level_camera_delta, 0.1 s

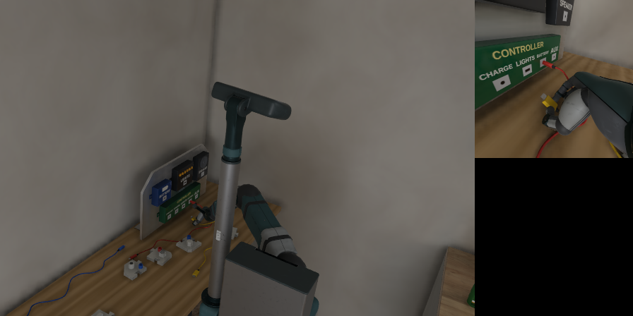R -75 1190 1784, -55 82 17, 26 -2 97, 6, tips 19 31 108, 18 59 109, 7 45 62. Base. Camera 2020, 5 42 91, 99 -11 0

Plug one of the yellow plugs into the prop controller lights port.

R495506502504507512494t499509495i503487492m500500500
